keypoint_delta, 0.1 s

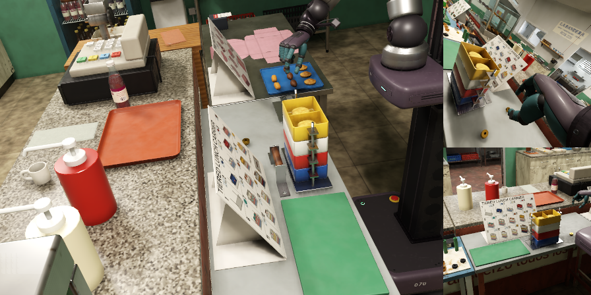R 166 618 1326, -23 92 -31, -67 -38 -63, 22, tips 15 21 124, 15 73 125, 6 43 74, -10 40 66, -21 39 59. Base. Camera 872, -7 56 82, 99 13 0

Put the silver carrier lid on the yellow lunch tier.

R490524553522506528516514517t500499500i500500500m500500501r500500500l500500500 B500500500
